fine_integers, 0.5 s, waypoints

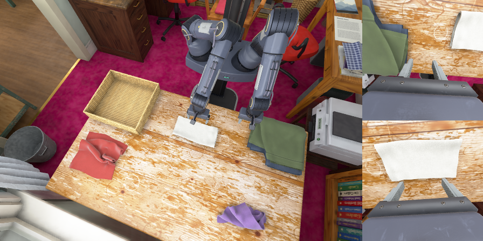R 496 -32 869, 0 -1 -100, 0 -100 1, 100. L 453 231 912, 0 0 -100, 0 -100 0, 50. Base. Camera 935 57 1837, -38 -17 -91, -33 94 -4
49573,-3204,86861,31283,65,-44,10031,45345,23077,91176,-31402,11,32,5029,0,0,0

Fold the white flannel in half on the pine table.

54066,-2964,81419,31371,210,-48,9731,45377,23040,91106,-31399,0,9,5029,-3,7,1
